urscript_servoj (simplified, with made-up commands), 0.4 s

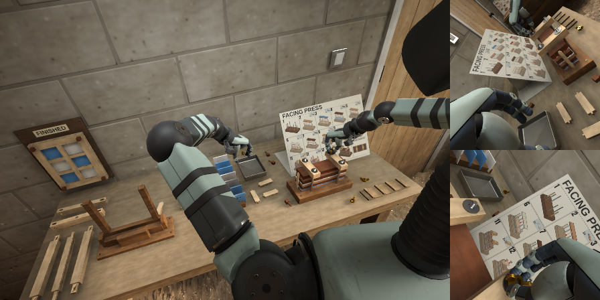R joints 114 32 49 83 30 -8 -61, 626 -161 167, 1 1 -100, 86 50 1, 7, tips 12 27 104, 21 45 105, 6 48 105, -8 36 47. L joints 131 33 25 85 7 -35 -75, 581 209 219, 0 0 -100, -54 84 0, 41, tips 13 -12 105, 20 -66 105, 5 -66 105, -8 -34 55. Torso joints 748. Base. Camera -93 236 779, 79 4 -61, -4 -99 -12
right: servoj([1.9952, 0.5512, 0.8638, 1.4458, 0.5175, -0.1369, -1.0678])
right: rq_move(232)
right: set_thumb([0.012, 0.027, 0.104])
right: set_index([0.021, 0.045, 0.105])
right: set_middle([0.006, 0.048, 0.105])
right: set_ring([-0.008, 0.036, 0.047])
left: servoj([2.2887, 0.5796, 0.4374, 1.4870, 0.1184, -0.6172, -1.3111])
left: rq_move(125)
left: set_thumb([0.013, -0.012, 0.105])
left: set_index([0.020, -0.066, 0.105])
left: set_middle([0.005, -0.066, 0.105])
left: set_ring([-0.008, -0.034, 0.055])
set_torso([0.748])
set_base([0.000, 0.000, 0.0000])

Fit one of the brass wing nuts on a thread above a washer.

right: servoj([1.9651, 0.3189, 0.9676, 1.4098, 1.0544, 0.2052, -0.1581])
right: rq_move(255)
right: set_thumb([0.015, 0.039, 0.101])
right: set_index([0.019, 0.038, 0.103])
right: set_middle([0.005, 0.040, 0.102])
right: set_ring([-0.008, 0.035, 0.047])
left: servoj([2.2846, 0.5784, 0.4379, 1.4845, 0.1173, -0.6163, -1.3114])
left: rq_move(124)
left: set_index([0.020, -0.067, 0.105])
left: set_middle([0.005, -0.067, 0.105])
set_torso([0.749])
set_base([0.000, 0.000, -0.0001])
